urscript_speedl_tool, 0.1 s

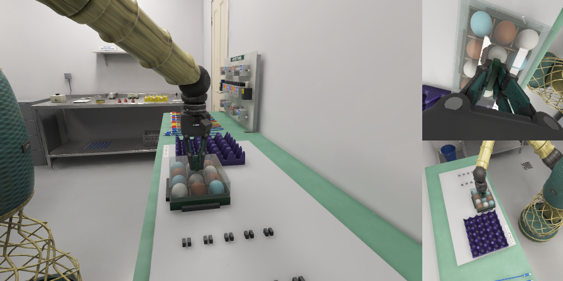R -45 254 606, 0 100 0, -99 0 -17, 13. Base. Camera 355, 0 30 95, 100 0 0

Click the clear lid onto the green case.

speedl(in_tool([0.000, 0.000, 0.000, 0.00, 0.00, 0.00]), a=5)
rq_move(162)
set_base([0.000, 0.000, 0.00])
